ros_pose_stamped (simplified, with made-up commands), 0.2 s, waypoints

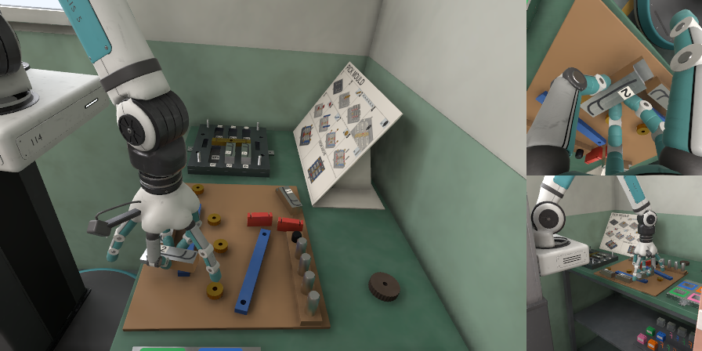R 439 -155 73, 0 0 -100, 8 100 0, 25, tips 0 -21 146, 92 -30 144, 11 17 146, -11 17 146, -89 -29 145. Base. Camera 601 -517 502, -3 83 -56, 99 9 8
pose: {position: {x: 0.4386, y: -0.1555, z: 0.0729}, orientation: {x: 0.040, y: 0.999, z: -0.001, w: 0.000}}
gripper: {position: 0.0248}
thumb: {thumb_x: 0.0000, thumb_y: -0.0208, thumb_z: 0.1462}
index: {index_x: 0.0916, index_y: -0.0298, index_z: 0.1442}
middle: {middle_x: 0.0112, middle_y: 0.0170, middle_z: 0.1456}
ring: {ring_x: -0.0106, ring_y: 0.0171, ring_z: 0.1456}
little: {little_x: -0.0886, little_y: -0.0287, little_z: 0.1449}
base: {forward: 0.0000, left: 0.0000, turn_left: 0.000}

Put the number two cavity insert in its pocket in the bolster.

pose: {position: {x: 0.4408, y: -0.1041, z: 0.1073}, orientation: {x: 0.105, y: 0.994, z: 0.002, w: 0.002}}
gripper: {position: 0.0100}
thumb: {thumb_x: 0.0000, thumb_y: 0.0025, thumb_z: 0.1320}
index: {index_x: 0.0898, index_y: -0.0291, index_z: 0.1447}
middle: {middle_x: 0.0029, middle_y: -0.0016, middle_z: 0.1346}
ring: {ring_x: -0.0035, ring_y: -0.0019, ring_z: 0.1346}
little: {little_x: -0.0888, little_y: -0.0287, little_z: 0.1448}
base: {forward: -0.0002, left: 0.0001, turn_left: 0.000}
